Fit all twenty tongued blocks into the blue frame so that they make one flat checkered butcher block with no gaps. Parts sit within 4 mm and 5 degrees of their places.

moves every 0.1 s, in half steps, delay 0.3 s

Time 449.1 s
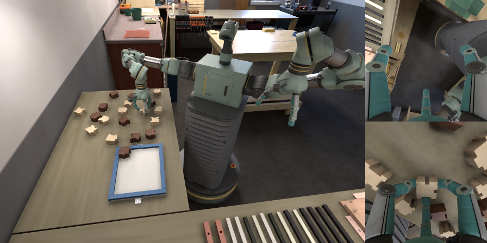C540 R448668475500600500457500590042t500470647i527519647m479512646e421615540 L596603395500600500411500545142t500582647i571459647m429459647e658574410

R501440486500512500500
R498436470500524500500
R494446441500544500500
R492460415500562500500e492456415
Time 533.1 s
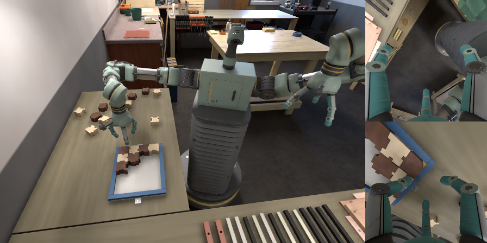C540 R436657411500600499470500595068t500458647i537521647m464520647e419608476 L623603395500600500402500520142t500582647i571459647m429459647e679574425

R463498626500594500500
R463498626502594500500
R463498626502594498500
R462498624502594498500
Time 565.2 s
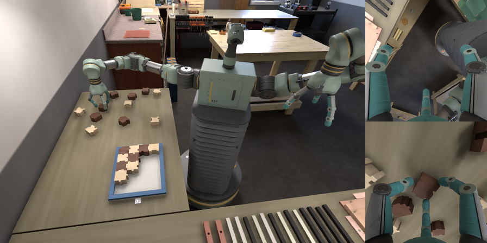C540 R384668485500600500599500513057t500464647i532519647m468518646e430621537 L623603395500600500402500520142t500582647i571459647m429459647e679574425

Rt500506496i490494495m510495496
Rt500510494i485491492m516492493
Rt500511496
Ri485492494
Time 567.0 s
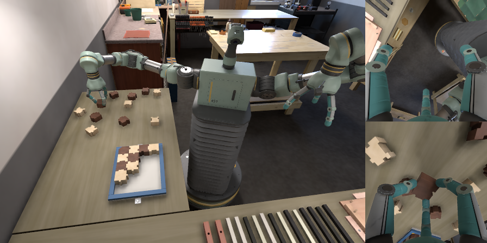C540 R388655476500600500597500523047t500470646i527516646m472516646e426615531 L623603395500600500402500520142t500582647i571459647m429459647e679574425

R573498347500448500500
R573498347500448500500
R573498347500446498500e484522349 Le498500498
R571496346500446498500e496504349 Le498500498
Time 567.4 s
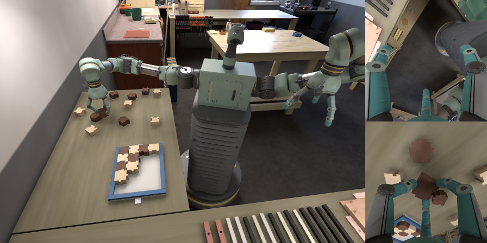C540 R399654451500600501586500551047t500470646i527516646m472516646e420617514 L623603395500600500402500520142t500582647i571459647m429459647e679574425

R571494346500446500500e508484350
R571494346500448500500e518466355 Le498500498
R570494348500448500500e528460358
R568494348500448500500e540462356
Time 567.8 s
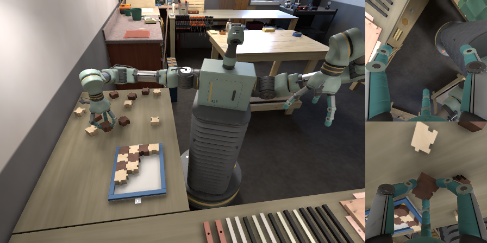C540 R411655424501600501566499575047t500470646i527516646m472516646e417621489 L623603395500600500402500520142t500582647i571459647m429459647e679574425

R568494348498448500500
R571498346498448500500i484494495m516493494
R571498346498448500500
R570496348498448500500
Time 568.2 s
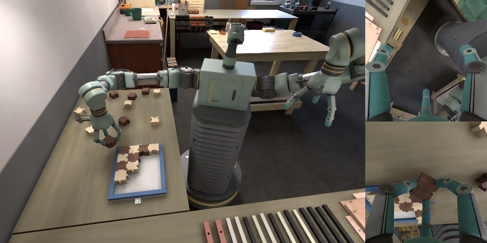C540 R422654398500600502540498592047t500470646i527516646m472516646e421615464 L623603395500600500402500520142t500582647i571459647m429459647e679574425

R564498360498450500500
R559502376498456500500
R545510405500466500500
R531516434500478500500
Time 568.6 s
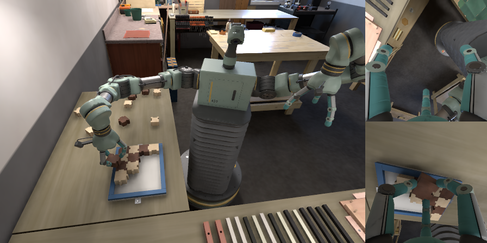C540 R434654371500600502510498599047t500471646i527517647m472516646e433611439 L623603395500600500402500520142t500582647i571459647m429459647e679574425

R516516465498488500500
R507512486498494500500
hold
hold
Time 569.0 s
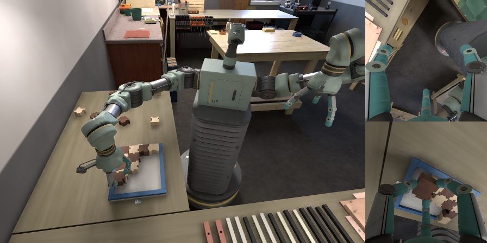C540 R442656352500600503488497599047t500471646i527517647m472516646e450608420 L623603395500600500402500520142t500582647i571459647m429459647e679574425

hold
hold
hold
Rt500509497i484493494m516494494
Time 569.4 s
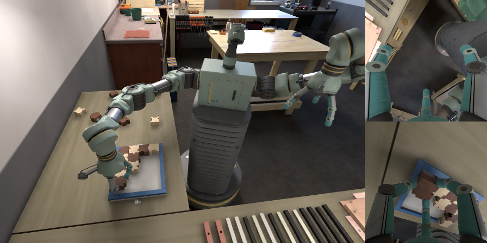C540 R443658350500600502485498599047t500471646i527517647m472516646e453609418 L623603395500600500402500520142t500582647i571459647m429459647e679574425

R500498506
R497498508
hold
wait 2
R502498502498500500500
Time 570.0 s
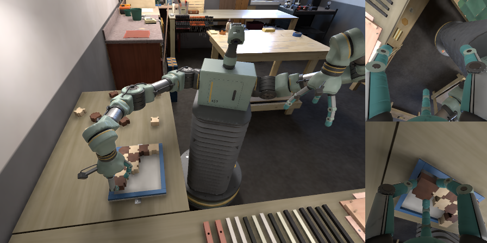C540 R443658351500600502485498599047t500471646i527517646m472516646e452609419 L623603395500600500402500520142t500582647i571459647m429459647e679574425

R502500502
hold
hold
hold
R502500504498502500500
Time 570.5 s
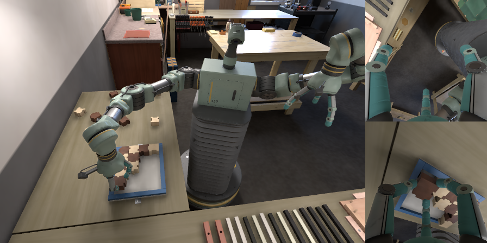C540 R443658351500600502485498599047t500471646i527517646m472516646e451610419 L623603395500600500402500520142t500582647i571459647m429459647e679574425

R502502504
R502504504
R502506502
R502506502
R502506502
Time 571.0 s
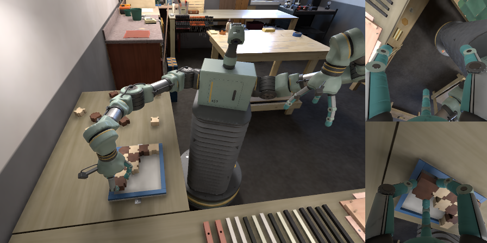C540 R443658351500600501486499599047t500471646i527517646m472516646e451610420 L623603395500600500402500520142t500582647i571459647m429459647e679574425

hold
hold
hold
R500502504
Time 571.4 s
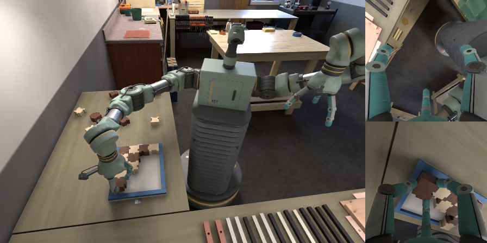C540 R443660350500600501486499599047t500471646i527516646m472516646e451611420 L623603395500600500402500520142t500582647i571459647m429459647e679574425

R500504504
R500512506
R500518506
R500524506
R502526504
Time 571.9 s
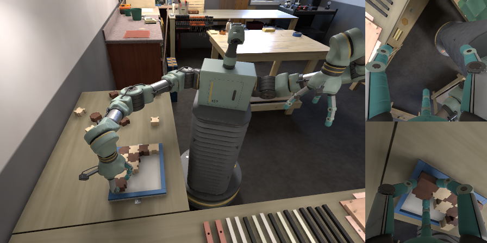C540 R443660350500600501486499599047t500471646i527516646m472516646e450611420 L623603395500600500402500520142t500582647i571459647m429459647e679574425

R502528504
R502526502
R500520502t500508498i484494494m517494494
R500514502
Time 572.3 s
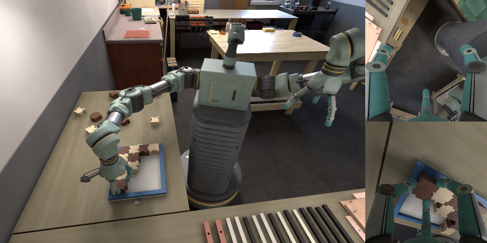C540 R443664351500600501486499599047t500471646i527516646m472516646e449614420 L623603395500600500402500520142t500582647i571459647m429459647e679574425

hold
R500514502500500500500
hold
hold
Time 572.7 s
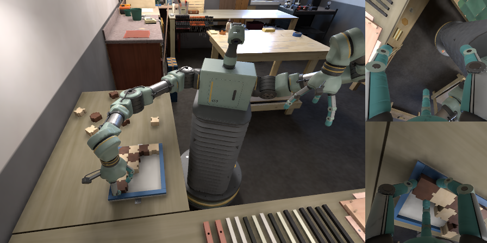C540 R443666351500600500486500599047t500471646i528516646m472517646e449615421 L623603395500600500402500520142t500582647i571459647m429459647e679574425

hold
R498506504t500505499i487496497m512495497
R498500504t500502499i496498499m504498499
R498498502t500499500i501500500m499500500
R498496502t500498500i502501500m499501500
R500490504t500497500i503501500m498501500
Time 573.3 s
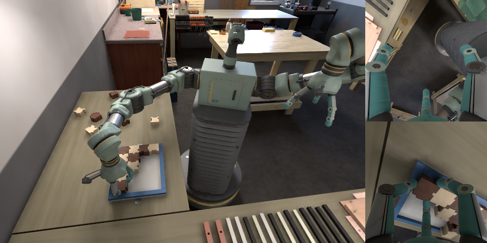C540 R443666351500600500486500599047t500471646i528517646m472517646e449615421 L623603395500600500402500520142t500582647i571459647m429459647e679574425

R500482504t500496500i503502500m497502500
R500478504t500493500i504502500m495503500
R500478504i502501501m497501501
R502484504t500496501m499500501
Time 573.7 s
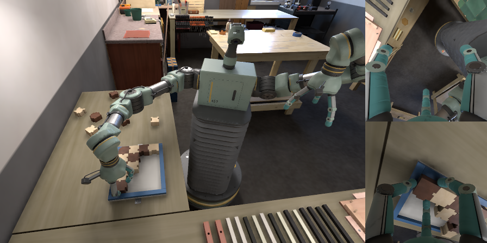C540 R443666351500600501486499599053t500468646i531518646m470519646e449615420 L623603395500600500402500520142t500582647i571459647m429459647e679574425

hold
hold
R500496502t500499500
Ri501500500
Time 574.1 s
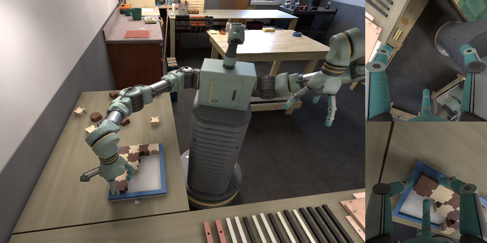C540 R443663351500600500486500599061t500462646i533520647m466520647e449613421 L623603395500600500402500520142t500582647i571459647m429459647e679574425

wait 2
R502494504m499500500
R500488504
R495476512500504500500
R486466523500510500500
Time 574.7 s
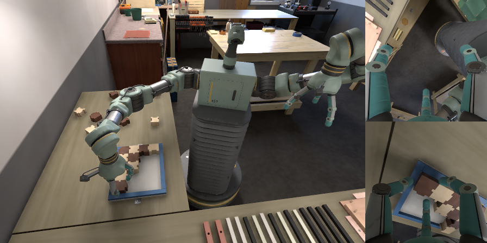C540 R443663351500600500486500599062t500461647i534520647m467520647e449613420 L623603395500600500402500520142t500582647i571459647m429459647e679574425

R466468552500528502500
R442476580500544502500e433506566
R420488611500562502500
R409494628500572500500
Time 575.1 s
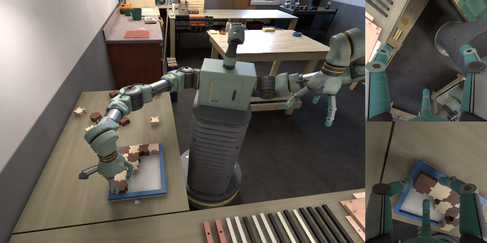C540 R443660351500600500487500599063t500461647i534520647m466520647e449611421 L623603395500600500402500520142t500582647i571459647m429459647e679574425

R402498638500578500500
R402498640500580502500
R402498640500580502500
R402498640500580502500
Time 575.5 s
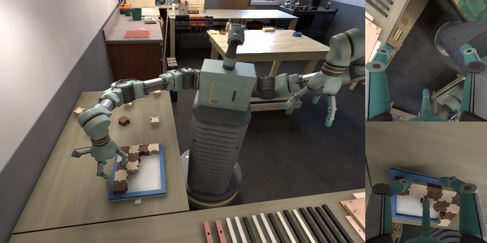C540 R431657367499600500519500598063t500461647i534520647m466520647e435613437 L623603395500600500402500520142t500582647i571459647m429459647e679574425

R402498640498578502500
R402498640498578502500
R402496638498578502500
R402496638498580502500
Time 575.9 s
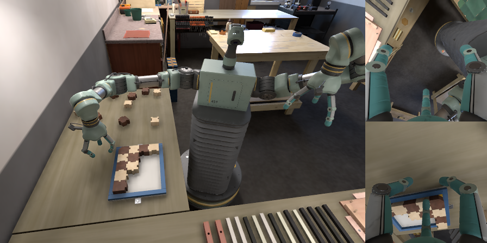C540 R414657391498600500562501579063t500461647i534520647m466520647e422615459 L623603395500600500402500520142t500582647i571459647m429459647e679574425

R402496638498580502500
R402498640498580502500
R402496640498578502500
R402496638498578502500
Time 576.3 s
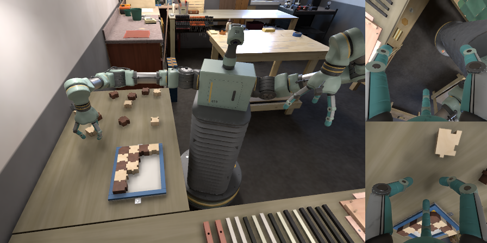C540 R396657414497600500591503542063t500461647i534520647m466520647e417618480 L623603395500600500402500520142t500582647i571459647m429459647e679574425

R404496638498578502500
R404498638498580502500
R405502636496578504500
R409508630496574504500
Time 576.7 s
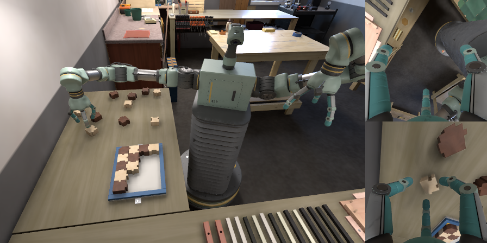C540 R379657438496600499600504496063t500461647i534520647m466520647e417619495 L623603395500600500402500520142t500582647i571459647m429459647e679574425

R422516611498562504500
R442520584498548502500
R467518550500530502500
R486512523
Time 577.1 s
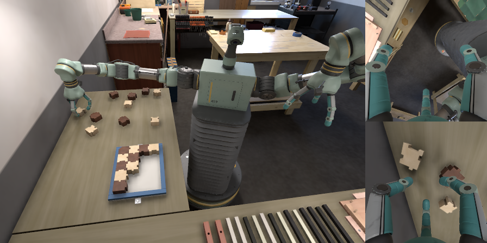C540 R364657458495600499590504457063t500461647i534520647m466520647e418620504 L623603395500600500402500520142t500582647i571459647m429459647e679574425

R497504508
hold
hold
hold
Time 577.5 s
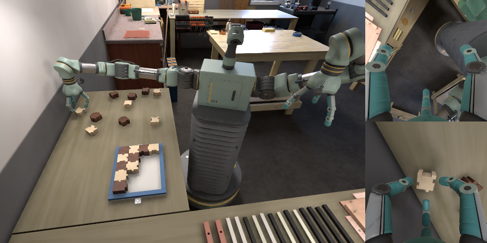C540 R355661472495600499575504434063t500461647i534520647m466520647e418620505 L623603395500600500402500520142t500582647i571459647m429459647e679574425

hold
hold
R504494498
hold
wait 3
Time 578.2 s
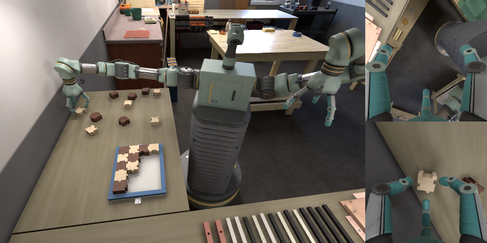C540 R354662472494600500574504433063t500461647i534520647m466520647e418620505 L623603395500600500402500520142t500582647i571459647m429459647e679574425

R502502500
R502508500
R502522502
R502532502
R502532502
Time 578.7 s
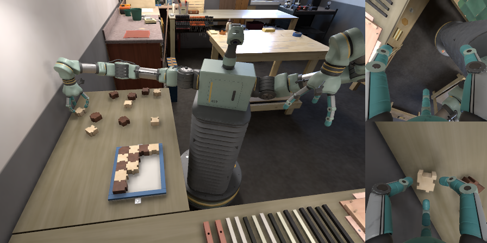C540 R354662471494600500575504434063t500461647i534520647m466520647e418620505 L623603395500600500402500520142t500582647i571459647m429459647e679574425

R502522502498500500500
R502510502
hold
hold
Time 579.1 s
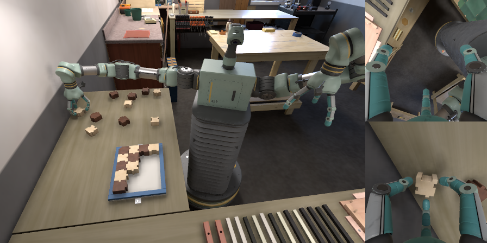C540 R354667471494600500575504434063t500461647i534520647m466520647e418621506 L623603395500600500402500520142t500582647i571459647m429459647e679574425

Rt500504500i496498500m504498500
Rt500512500i489494500m510494500
Rt500512500i489494500m510494500
Rt500509500m511494500
Rt500503498i495496497m504498498
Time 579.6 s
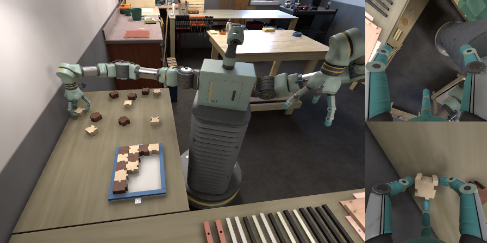C540 R354668471494600499575504434061t500462647i533519647m466520647e418621507 L623603395500600500402500520142t500582647i571459647m429459647e679574425

Rt500507497i490492495m509495496
Rt500512495i484489493m514491494
Rt500513495m514491494
R504496502t500513496
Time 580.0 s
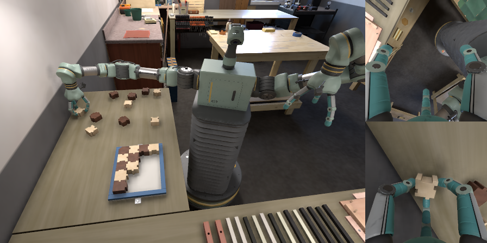C540 R354668471494600499575504434050t500468648i529518648m472517648e418621507 L623603395500600500402500520142t500582647i571459647m429459647e679574425

Rm513492495
hold
hold
R502492500
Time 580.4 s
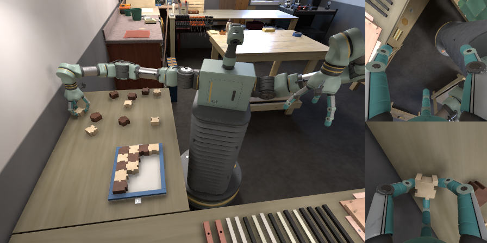C540 R354668471494600499575504434048t500468646i528517647m473516646e418621507 L623603395500600500402500520142t500582647i571459647m429459647e679574425

R502484500
R504468500500498500500
R506452498500496500500
R519438489500484500500
R534434476500470500500
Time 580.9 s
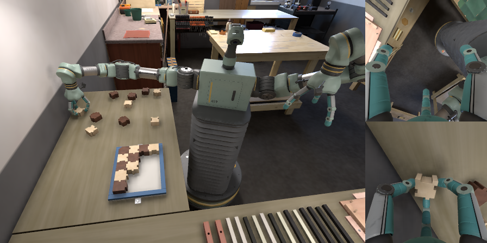C540 R354668471494600499575504434048t500468647i528517647m473516646e418621507 L623603395500600500402500520142t500582647i571459647m429459647e679574425

R557444458500446500500
R578460443500428500500
R591478432500414500500
R597490428500408500500
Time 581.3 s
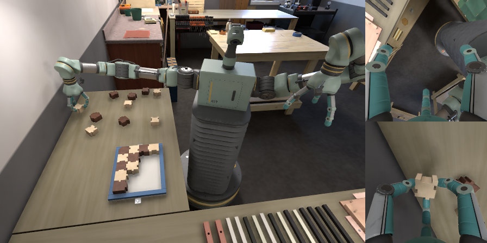C540 R357659470494600499580504440048t500468647i528517647m473516646e418620506 L623603395500600500402500520142t500582647i571459647m429459647e679574425

R599496427500406500500
R599496427500406500500
R599496427500406500500
R599496425500406498500
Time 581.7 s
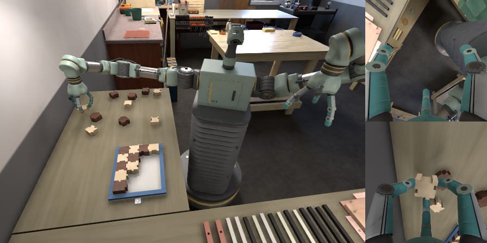C540 R370654459495600496598504481048t500468647i528517647m473516646e419620509 L623603395500600500402500520142t500582647i571459647m429459647e679574425

R599496425500406498500
R599498425500406498500
R599496427500406500500i485489494m512491495
R599496427500406500500
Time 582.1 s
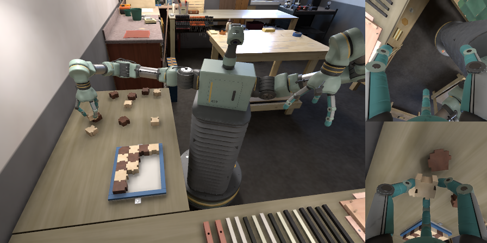C540 R387654446497600495593505536048t500468647i528517647m473516646e418620508 L623603395500600500402500520142t500582647i571459647m429459647e679574425

R597496426500406500500e496496440
R597496426500406498500e496490434 Le498498496
R597496424500406498500
R597496424500406500500
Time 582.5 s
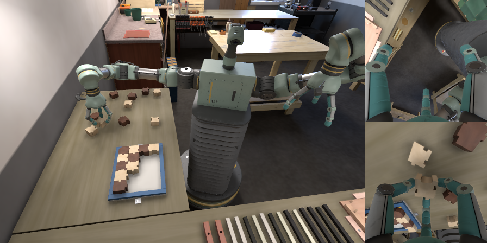C540 R401655434500600495565504576048t500468647i528516647m473516646e417620500 L623603395500600500402500520142t500582647i571459647m429459647e679574425

R597496426500406500500
R597496426500408500500
R599498427500408498500
R599496425500406498500
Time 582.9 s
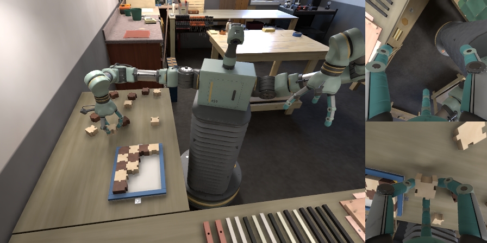C540 R420655420503600497508503600048t500468647i528516647m473516646e417618488 L623603395500600500402500520142t500582647i571459647m429459647e679574425

R599496425500406498500
R597496426500406500500
R595500426498408500500
R593504430500412500500
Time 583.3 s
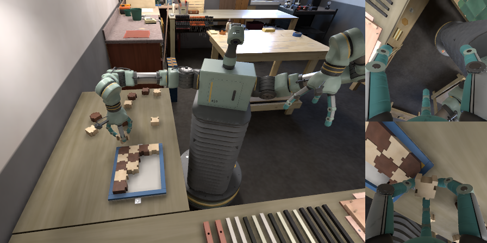C540 R437655407505600499454503589048t500468647i528516647m473516646e418616473 L623603395500600500402500520142t500582647i571459647m429459647e679574425

R578510441500426500500
R559514456500444500500
R536514474498466498500
R517510489
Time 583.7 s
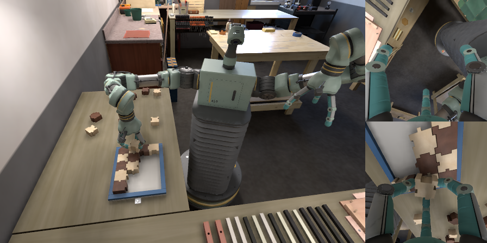C540 R453655394505600502414503552048t500468647i528516647m473516646e424614455 L623603395500600500402500520142t500582647i571459647m429459647e679574425

hold
R500500502500498500500
hold
hold
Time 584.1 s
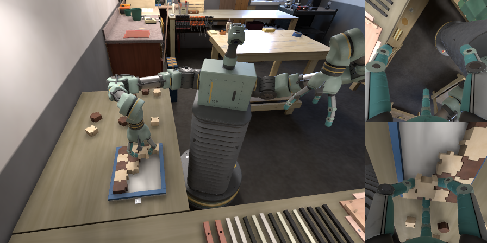C540 R461658388504600504404503528048t500468647i528516647m473516646e428613447 L623603395500600500402500520142t500582647i571459647m429459647e679574425

hold
hold
hold
R500498504
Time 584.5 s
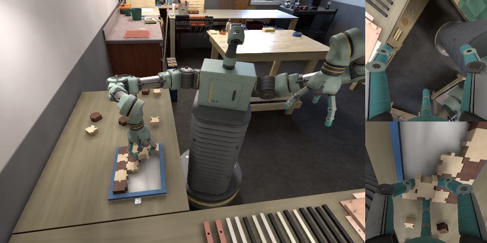C540 R461658388504600504404503527048t500468647i528516647m473516646e428613447 L623603395500600500402500520142t500582647i571459647m429459647e679574425

hold
Ri485489494m511491496
hold
R500498502
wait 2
R500498504498500500500
R500500504498500498500
hold
R500500502
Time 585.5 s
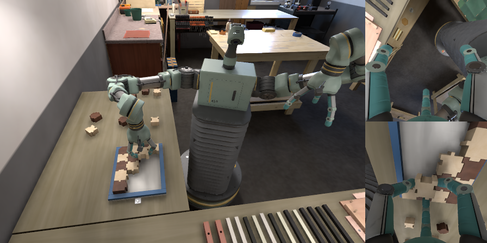C540 R461658388504600504404503527048t500468647i528516647m473515646e428614447 L623603395500600500402500520142t500582647i571459647m429459647e679574425

hold
hold
R500500502500498500500
hold
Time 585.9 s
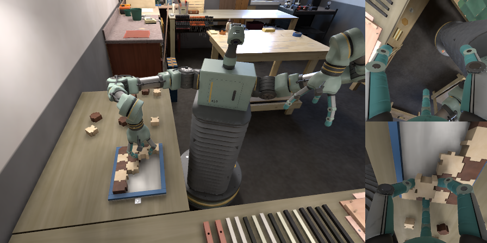C540 R461659388505600503404504527048t500468647i528516647m473515646e427614448 L623603395500600500402500520142t500582647i571459647m429459647e679574425

R500504502
R500504502
R502506502
R502504502
Rt501513496i485488494m511493496
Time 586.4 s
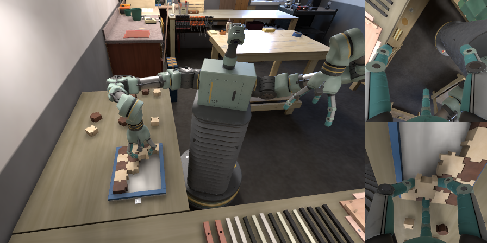C540 R461659388505600503404504526048t500468647i528516647m473515646e427614448 L623603395500600500402500520142t500582647i571459647m429459647e679574425

R500500502
hold
hold
hold
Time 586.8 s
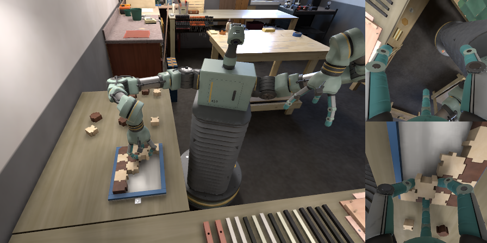C540 R461660388505600503404504526048t500468647i528516647m473515646e427615448 L623603395500600500402500520142t500582647i571459647m429459647e679574425

R500502502
R500506504
R500512504
R500516504
R500516504500502500500
R500514502t501513496i486489494m510492496
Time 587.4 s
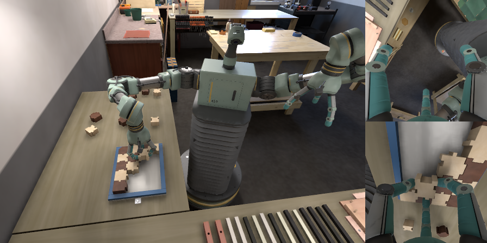C540 R461661388505600503403504526048t500468647i528516647m473516646e427615448 L623603395500600500402500520142t500582647i571459647m429459647e679574425

hold
hold
hold
R500506504t501510497i490492497m508495497
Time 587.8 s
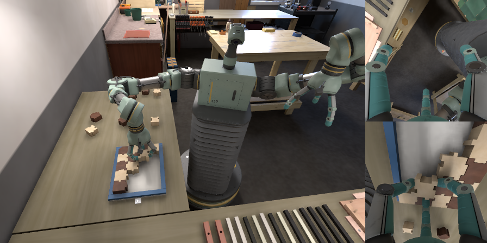C540 R461663388504600502404504527048t500467647i528516646m473515646e427617449 L623603395500600500402500520142t500582647i571459647m429459647e679574425

R500500502t500504499i497497499m503498499
R500498502t500499500i501500500m499500500
R500496502t500498500i502501500m498501500
R500490502500500502500t500497500i503502501m497502500
